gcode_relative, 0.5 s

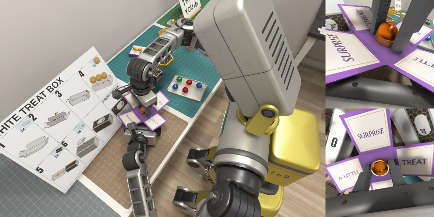R 392 -28 88, 1 3 -100, 85 -53 0, 37. L 391 -29 30, 23 -94 -26, -97 -24 0, 110. Base. Camera 163 343 721, 21 -52 -83, -93 -36 -2

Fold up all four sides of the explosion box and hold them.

T1 G91 G1 X-1.4 Y2.6 Z-0.6 A-0.1 B0.0 C0.4 S34.6
